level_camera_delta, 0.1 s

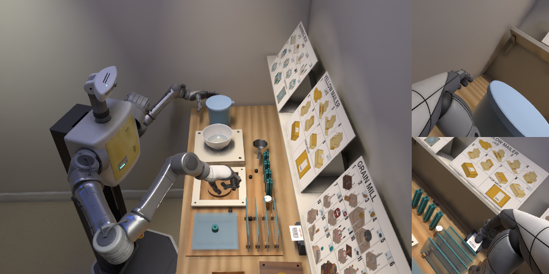R 9 1080 1022, 17 99 4, 95 -17 24, 40, tips 14 23 134, 26 79 135, 7 79 135, -11 44 71. L -47 1322 1938, 63 37 -68, -73 -3 -69, 104, tips 6 39 115, 25 -142 112, 7 -143 113, -11 -143 108. Base. Camera 1432, -4 63 78, 100 6 0

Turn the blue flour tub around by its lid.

R500500500500500500501t500501500i500500500m501499500r500500500 L507485493512498514500t500501499i500500501r500500500 B500500500
